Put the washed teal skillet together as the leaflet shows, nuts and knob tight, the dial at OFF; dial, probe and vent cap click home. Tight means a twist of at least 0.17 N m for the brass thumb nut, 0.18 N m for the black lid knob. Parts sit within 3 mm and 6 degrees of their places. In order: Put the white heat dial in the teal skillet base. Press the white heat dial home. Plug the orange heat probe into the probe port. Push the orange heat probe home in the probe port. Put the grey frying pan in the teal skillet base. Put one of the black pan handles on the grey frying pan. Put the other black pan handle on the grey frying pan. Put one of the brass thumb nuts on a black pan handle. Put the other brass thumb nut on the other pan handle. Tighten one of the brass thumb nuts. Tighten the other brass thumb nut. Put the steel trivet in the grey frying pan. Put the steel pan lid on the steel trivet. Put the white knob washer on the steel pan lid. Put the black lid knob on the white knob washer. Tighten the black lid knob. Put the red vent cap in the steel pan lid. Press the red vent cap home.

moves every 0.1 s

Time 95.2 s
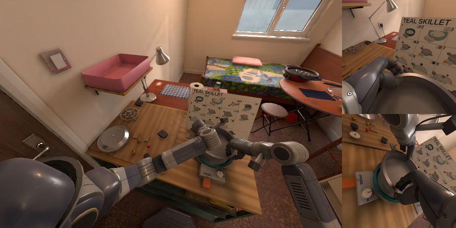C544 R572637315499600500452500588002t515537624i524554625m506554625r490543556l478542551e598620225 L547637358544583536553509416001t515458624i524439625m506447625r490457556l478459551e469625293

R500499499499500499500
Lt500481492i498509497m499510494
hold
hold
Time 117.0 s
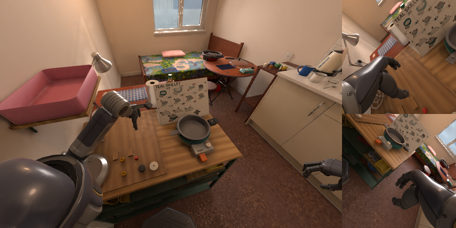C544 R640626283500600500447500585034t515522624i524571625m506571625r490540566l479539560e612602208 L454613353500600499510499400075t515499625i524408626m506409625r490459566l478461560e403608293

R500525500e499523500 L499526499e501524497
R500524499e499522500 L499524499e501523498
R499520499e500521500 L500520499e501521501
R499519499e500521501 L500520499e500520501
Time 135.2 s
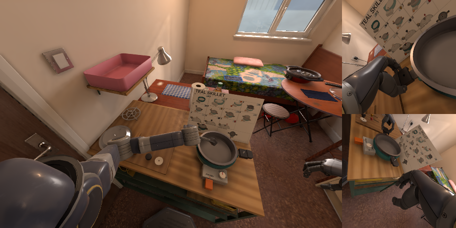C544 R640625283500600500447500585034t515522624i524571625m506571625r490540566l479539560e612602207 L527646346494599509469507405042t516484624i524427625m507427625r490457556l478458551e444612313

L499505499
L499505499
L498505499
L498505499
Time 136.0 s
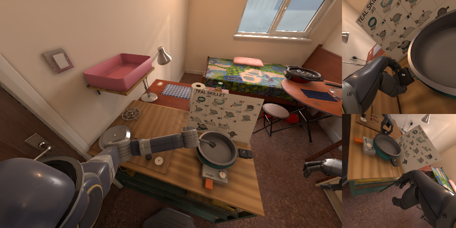C544 R640625283500600500447500585034t515522624i524571625m506571625r490540566l479539560e612602207 L527650347494599509469507405042t515484624i524427625m507428625r490457556l478458551e443614311

hold
Lt502471493i498513497m499514495
L499500500499499500500t501488498i499506499m499506498
Lt500501500i500499500m500499500
L499500499500501500500t500502500i500498500m500498500
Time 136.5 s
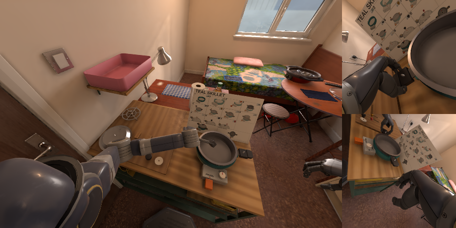C544 R640625283500600500447500585034t515522624i524571625m506571625r490540566l479539560e612602207 L527650347494599508470506405044t515486624i524427625m507427625r490457556l478458551e444614311

Lt500502500i500497500m501497500
L498498499t500503500i500496500m500496500
L498489500t500508500i500490500m500490500r500502503l500500502
L497481500i500489500m499488500r500503504l500501503e500492508
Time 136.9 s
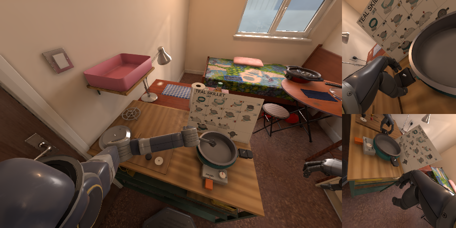C544 R640625283500600500447500585034t515522624i524571625m506571625r490540566l479539560e612602207 L527647347494599509469506405058t515492624i524419625m507419625r490458557l478459552e443613311

L487479500500501500500t500505500m499491500r500502506l501502506
L472483502499503499500t500501500l501502505
L458493504498505499500r500500503l500500503
L449503504498506499500t500499500r500500502l500500502e451505477
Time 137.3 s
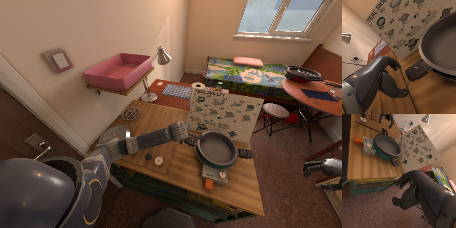C544 R639625283500600500447500585034t515522624i524571625m506571625r490540566l479539560e612602207 L514642348495600507464505407067t515495624i524413625m506412625r490460563l478460557e433613310

L446508504498506499500r500500502l500500502e449504471
L447509505498506499500r500500502l501501502e452502466
L447508505498506499500r500500502e455498464
L447508505498506499500e458494464
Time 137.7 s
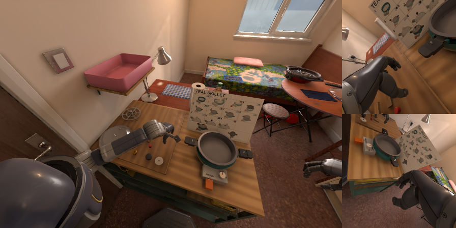C544 R640625283500600500447500585034t515522624i524571625m506571625r490540566l479539560e612602207 L491646350498600505455503411066t515494624i524413625m506412625r490460565l479461559e412614296

L446508505498506499500e461490465
L445508505498506499500e465486467
L445508505498506500500e469483470
L446509505498506500500e473481473
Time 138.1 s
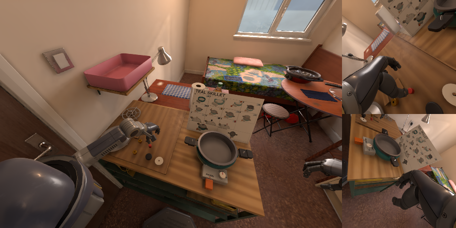C544 R640625283500600500447500585034t515522624i524571625m506571625r490540566l479539560e613602208 L468650353499600502447501415066t515494624i524413625m506412625r490460566l479461559e396608281

L448508505498506499500
L451507504498506499500
L461505503499505500500
L474504502499503500500
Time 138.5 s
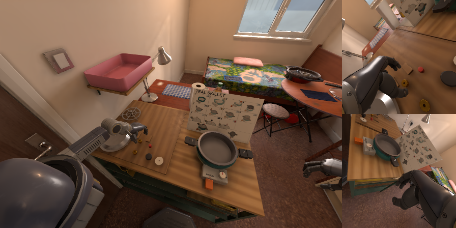C544 R640625283500600500447500585034t515522624i524571625m506571625r490540566l479539560e613602208 L451652355500600500441500419066t515494624i524413625m506412625r490460566l479461559e388601272

L487502501
L496500500500501500500
hold
hold
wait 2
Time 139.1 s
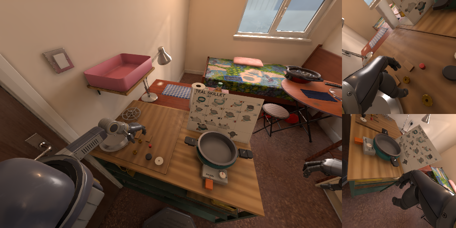C544 R640625283500600500447500585034t515522624i524571625m506571625r490540566l479539560e613602208 L448653355500600500440500420066t515494624i524413625m506412625r490460566l479461559e387600271

L500500499
L501500498
hold
L500500499
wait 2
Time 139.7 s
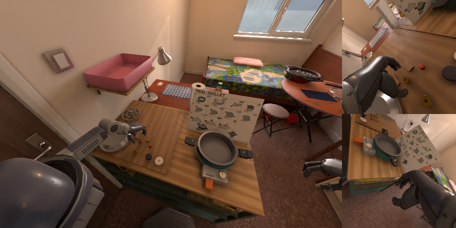C544 R640625283500600500447500585034t515522624i524571625m506571625r490540566l479539560e613602208 L448653355500600500440500420066t515494624i524413625m506412625r490460566l479461559e388601271

L499504499t500495500i500505500m500505500
L499508499
L499510499t500495500i500505500m500505500
L499510499t500496500i500505500m500505500
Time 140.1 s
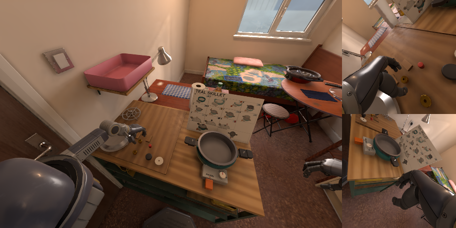C544 R640625283500600500447500585034t515522624i524571625m506571625r490540566l479539560e613602208 L448656355500600500440500420057t515490624i524418625m506417625r490460566l479461559e388602271

L500510499t500496500i500505500m500505500
L499509499t500496500i500505500m500505500e501502500
L499507499t500496500i500505500m500505500e500501500
L499506499t500496500i500505500m500505500e500501500
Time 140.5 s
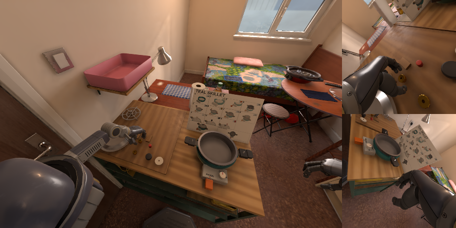C544 R640625283500600500447500585034t515522624i524571625m506571625r490540566l479539560e613602208 L448660355500600500440500420045t515484624i524425625m506424625r490460566l479461559e389603270

L500504499t500496500i500505500m500505500
L500503499t500496500i500505500m500505500
L500502499t500496500i500505500m500505500
Lt500496500i500505500m500505500
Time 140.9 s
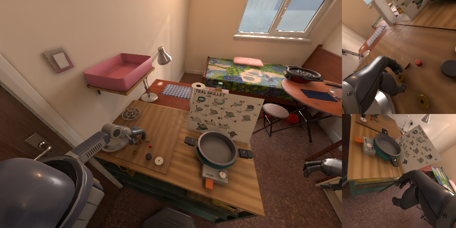C544 R640625283500600500447500585034t515522624i524571625m506571625r490540566l479539560e613602208 L448662355500600500440500420034t515480624i524431625m506430625r490460566l479461559e389603270

L499501500t500495500i500505500m500505500
Lt500495500i500505500m500505500
Lt500495500i500505500m500505500
L500499499t500495500i500505500m500505500
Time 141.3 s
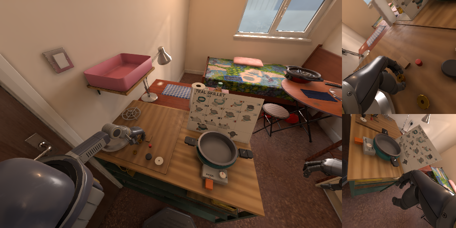C544 R640625283500600500447500585034t515522624i524571625m506571625r490540566l479539560e613602208 L448662355500600500440500420024t516475625i524436625m506436626r490460566l479461559e389604270

Lt499495500i500505500m500505500
Lt499499500i500505500m500506500
Lt500495499i499502499m500502499
L499498499t501488496i499504498m500504497r500500498l500499498
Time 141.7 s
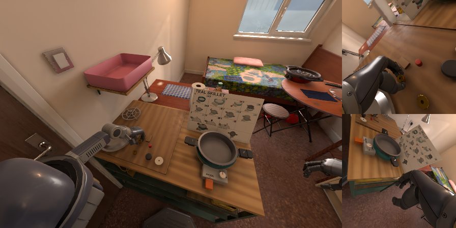C544 R640625283500600500447500585034t515522624i524571625m506571625r490540566l479539560e613602208 L448662355500600500440500420020t515474625i524440625m506439626r490460566l479461559e389604270

L500489499t502480494i499505497m500506496r500500497l501500497
L502479499i499507497m500508496
L510471497i498509497m499509496r500500497l501500497
L521468495r500500497
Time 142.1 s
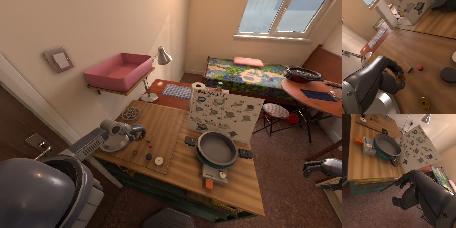C544 R640625283500600500447500585034t515522624i524571625m506571625r490540566l479539560e613602208 L451652354500600500440500420017t515471624i524439625m506439625r490460562l479461556e388601271

L535474493l500500498
L546484492r500500497l500500498e509503526
L552490491e515507530
L553492490r500499497l500499498e520509532
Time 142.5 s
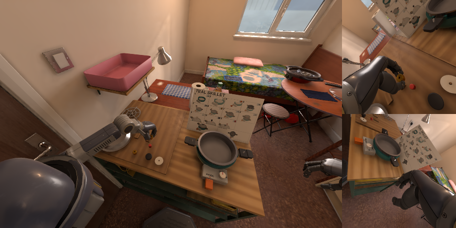C544 R640625283500600500447500585034t515522624i524571625m506571625r490540566l479539560e613602208 L468646351500600500440500420017t515471624i524439625m505439625r490460559l479461554e392602281

L553492489e524510533
L552492490e528509535
L552492490r500499499l500499499e531507536
L552492490
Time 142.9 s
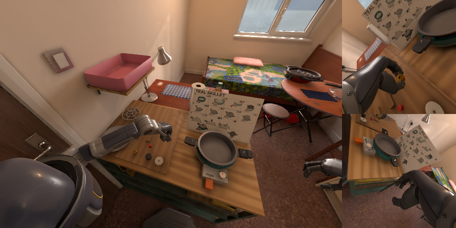C544 R640625283500600500447500585034t515522624i524571625m506571625r490540566l479539560e613602208 L494642346500600500440500420017t515471624i524439625m505439625r490459557l478459552e404606296

L552492490
L552492490501501500500r499499499l500499499
L552492489e544496532
L552492489e546493530
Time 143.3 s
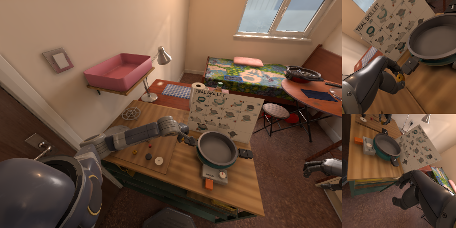C544 R640625283500600500447500585034t515522624i524571625m506571625r490540566l479539560e612602207 L517639342499600500439500421017t515471624i524439625m505439625r490458556l478458551e422606310

L552492490e549492526
L552492490e550492521
L552491490500501499500e551490517
L552491490e552488513
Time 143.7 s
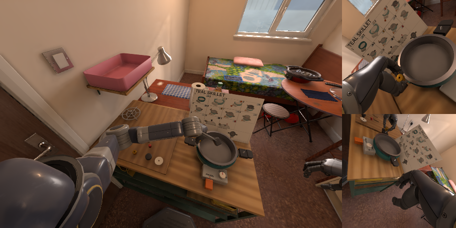C544 R640625283500600500447500585034t515522624i524571625m506571625r490540566l479539560e612602207 L537636338500600500439500421017t515471624i524439625m505439625r490458556l478458551e444602320

L552492490e552487508
L551492489e552486504
L551492489e551485500
L552491490e551485495
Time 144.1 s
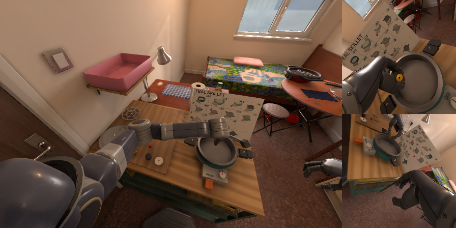C544 R639625283500600500447500585034t515522624i524571625m506571625r490540566l479539560e612602207 L563633333500600500439500421017t515471624i524439625m505439625r490458556l478458551e466596322

L552491490e551483491
L551492490e550482487
L550492490e548481483
L548495491500501499500
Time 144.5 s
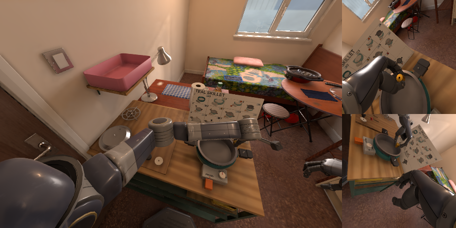C544 R639625283500600500447500585034t515522624i524571625m506571625r490540566l479539560e612602207 L586630329500600500439500421017t515471624i524439625m505439625r490458556l478458551e488588316

L538506493
L525517495
L511520498
L502518500
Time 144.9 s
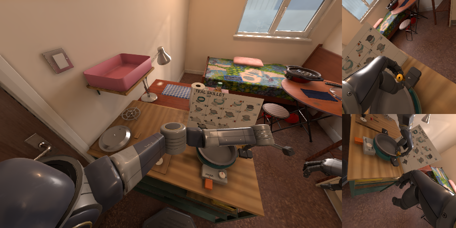C544 R639625283500600500447500585034t515522624i524571625m506571625r490540566l479539560e612602208 L596635327500600499438499422017t515471624i524439625m505439625r490458556l478458551e499587308

L498511501
hold
hold
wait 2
L498499499
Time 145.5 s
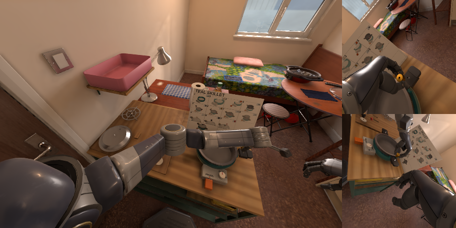C544 R639625283500600500447500585034t515522624i524571625m506571625r490540566l479539560e612602207 L596638327500600500438500422017t515471624i524439625m505439625r490458556l478458551e499588307

L497499499
hold
L498498500
hold
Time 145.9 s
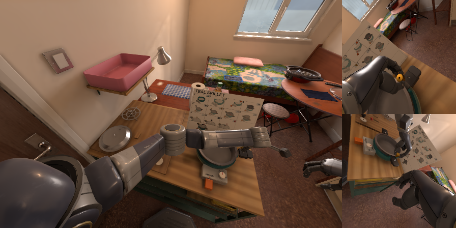C544 R639625283500600500447500585034t515522624i524571625m506571625r490540566l479539560e612602207 L595638327500600500438500422017t515471624i524439625m505439625r490458556l478458551e499588308

hold
hold
L500500498
L502500497501500500500
L504500496
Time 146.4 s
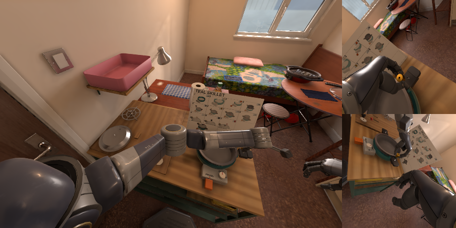C544 R639625283500600500447500585034t515522624i524571625m506571625r490540566l479539560e612602207 L596638327500600501438501422017t515471624i524439625m505439625r490458556l478458551e499588307

L504500496
L503501496501500500500
L502502497
L501504497
